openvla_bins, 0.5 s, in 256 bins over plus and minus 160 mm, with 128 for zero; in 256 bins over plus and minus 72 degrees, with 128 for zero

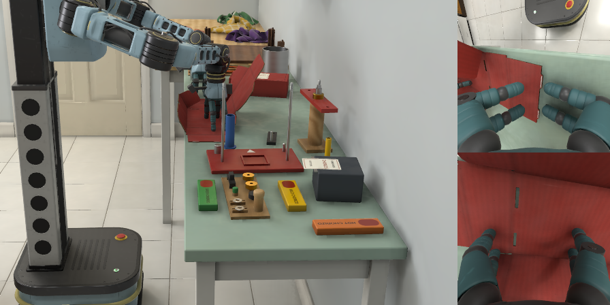R -43 -103 2072, -2 94 35, -20 -35 92, 112, tips 19 -66 131, 19 66 131, -19 66 131, -19 -66 131. L -104 -203 2354, 2 99 -16, -9 16 98, 24, tips 19 20 109, 19 -20 109, -19 -20 109, -19 20 109. Base. Camera 644, 2 -94 -35

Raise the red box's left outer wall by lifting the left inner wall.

128 128 128 128 128 128 255 128 128 128 128 129 127 128 128 128 128 128 128 133 134 119 127 130 129 55 128 128 128 128 128 128 128 128 128 128 128 128 128 128 128
